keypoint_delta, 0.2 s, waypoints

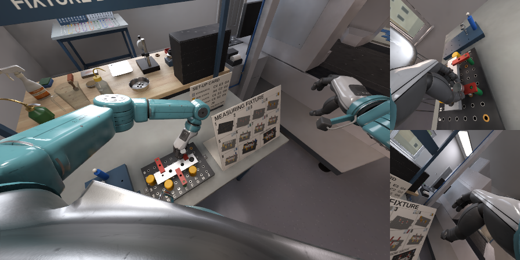R 378 277 322, 14 83 54, 20 -56 80, 65, tips 15 6 125, 24 87 125, 7 87 126. L -57 561 294, 0 100 0, 58 0 81, 22, tips 15 -28 125, 24 -65 126, 6 -65 125. Base. Head 14 53. Camera 661, 0 80 60, 100 0 0

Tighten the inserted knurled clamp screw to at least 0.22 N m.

R500500500499502495501497503t500500500i500500500m500500500 L500500499491500489508500511t500497499i500502499m500501500 B500500500
